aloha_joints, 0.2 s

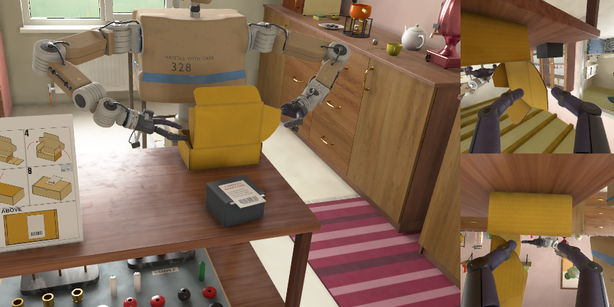R joints 91 56 -109 99 -11 42 -26, 413 -133 895, -1 94 -34, -100 -1 0, 69, tips 0 -43 146, 0 42 147. L joints 73 70 -106 120 22 5 -25, 460 180 928, 62 -78 -7, 78 62 3, 45, tips 0 32 146, 0 -30 146. Torso joints 391. Base. Camera 1732 -436 1497, -84 30 -44, 31 95 6
[1.268, 1.223, -1.846, 2.088, 0.387, 0.080, -0.436, 0.36, 0.000, 0.032, 0.146, 0.000, -0.030, 0.146, 1.587, 0.972, -1.910, 1.724, -0.187, 0.738, -0.456, 0.55, 0.000, -0.043, 0.146, 0.000, 0.042, 0.147, 0.391, 0.000, 0.000, 0.000]

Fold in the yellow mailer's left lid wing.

[1.278, 1.173, -1.830, 2.023, 0.359, 0.082, -0.385, 0.36, 0.000, 0.032, 0.146, 0.000, -0.031, 0.146, 1.564, 0.955, -1.914, 1.695, -0.176, 0.745, -0.471, 0.55, 0.000, -0.044, 0.146, 0.000, 0.043, 0.147, 0.391, 0.000, 0.000, 0.000]
